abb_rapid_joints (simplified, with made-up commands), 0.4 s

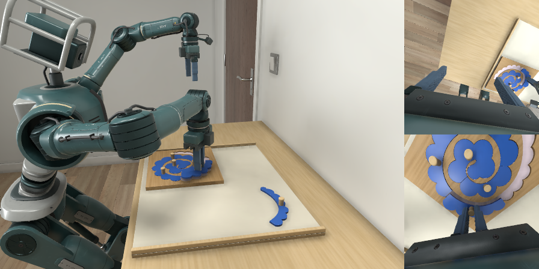R joints 110 50 -103 108 -77 88 95, 436 -213 54, 0 0 -100, 63 78 0, 13. L joints 141 17 -127 63 -41 99 -146, 502 154 274, 0 0 -100, 0 -100 0, 110. Torso joints 262. Base. Camera 255 -982 460, 23 91 -36, 97 -25 -3
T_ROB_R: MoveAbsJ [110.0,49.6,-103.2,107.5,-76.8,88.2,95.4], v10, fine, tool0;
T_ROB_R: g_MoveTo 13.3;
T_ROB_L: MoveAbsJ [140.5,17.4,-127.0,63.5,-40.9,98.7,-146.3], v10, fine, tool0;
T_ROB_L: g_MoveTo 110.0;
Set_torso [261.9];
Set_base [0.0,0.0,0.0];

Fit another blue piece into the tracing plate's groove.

T_ROB_R: MoveAbsJ [109.8,49.5,-103.3,107.7,-76.9,88.0,96.1], v10, fine, tool0;
T_ROB_R: g_MoveTo 0.5;
